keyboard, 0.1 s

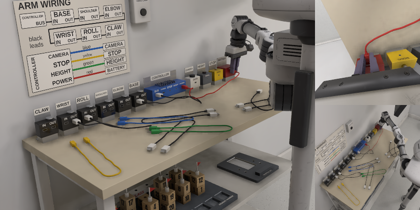R 337 408 1717, -10 99 12, -74 1 -68, 13. Base. Camera 460, -2 31 95, 100 6 0

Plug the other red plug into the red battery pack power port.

> d1 z10
